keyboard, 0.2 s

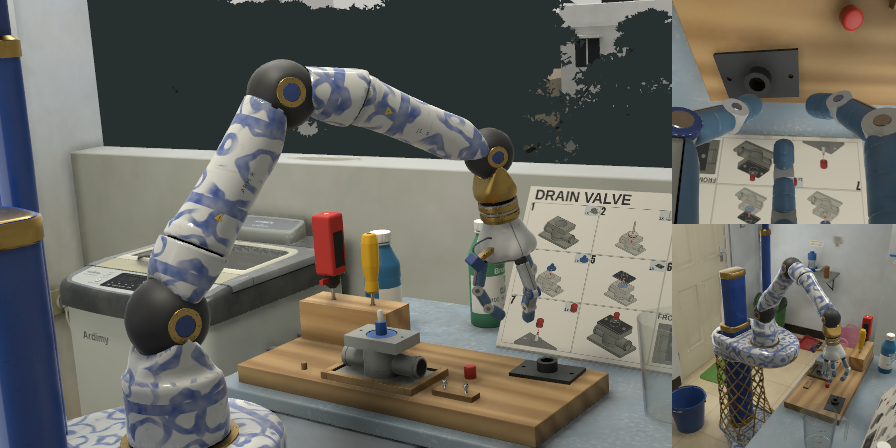R 247 473 1574, 15 98 10, -37 -4 93, 39, tips 0 -27 146, 24 13 147, -24 14 147. Base. Camera 1491, -1 20 98, 100 7 0

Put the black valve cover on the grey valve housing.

> d25 f18 s4 k3 j5 x1
